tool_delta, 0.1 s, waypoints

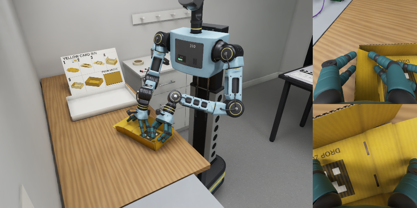R -137 751 1008, -25 95 -17, -54 1 84, 112, tips 19 -95 113, 19 94 113, -19 95 112, -19 -94 113. L -26 695 865, -43 70 -57, -76 7 65, 24, tips 19 14 131, 19 -26 131, -19 -28 131, -19 30 131. Base. Camera 753, -2 50 86, 100 4 0

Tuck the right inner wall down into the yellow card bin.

R499501509499500502500t500501500i500501499m500490508r500503503 L499497505501501500496t500495500i500500500m500500500r500498500 B500500500
